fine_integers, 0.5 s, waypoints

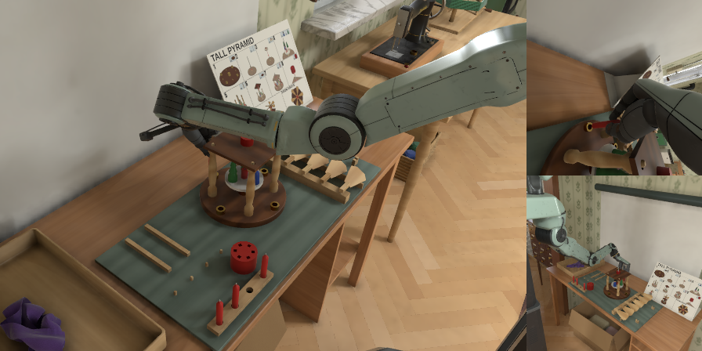R 727 105 127, -24 -34 -91, 73 -68 6, 0, tips 20 43 148, 22 69 150, 8 54 76, -14 51 68. Base. Camera 30 777 821, 48 -62 -62, -75 -66 8
72716,10542,12684,26369,11300,-5321,0,1951,4328,14847,2196,6923,14970,809,5419,7591,-1357,5141,6768,0,0,0

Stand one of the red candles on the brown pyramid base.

72410,9977,11271,26433,10961,-5412,0,2291,6126,14247,2459,5242,14336,802,5340,7639,-1355,5144,6760,12,0,1
